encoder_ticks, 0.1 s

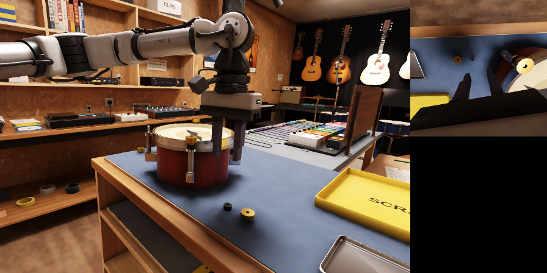R joints -31 100 83 96 -100 -95 -76, 740 -159 127, 0 -1 -100, -19 98 -1, 36. Torso joints 585. Base. Camera 402 -427 263, 69 68 -24, 71 -70 5
1692,3180,2996,3137,905,964,1180,36,585,0,0,2048

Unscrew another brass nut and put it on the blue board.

1683,3188,2965,3107,896,927,1469,36,586,0,0,2048
